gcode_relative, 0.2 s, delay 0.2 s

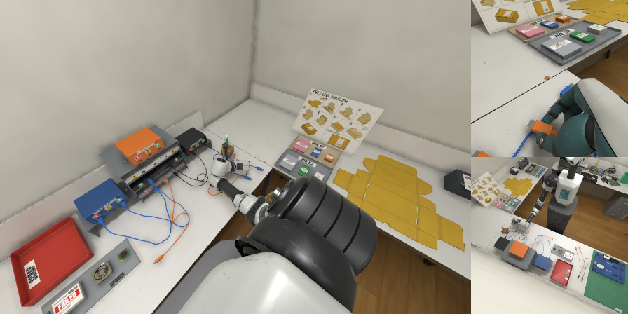R 386 -538 37, 38 -53 -76, -81 -59 2, 4, tips 16 34 125, 16 61 126, 7 45 63, -10 41 57, -22 41 52. Base. Head -50 48. Camera 42 -65 748, 43 -51 -75, -77 -64 0

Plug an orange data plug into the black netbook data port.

G91 G1 X-6.0 Y-7.4 Z32.6 A-3.1 B-1.2 C0.3 S0.0
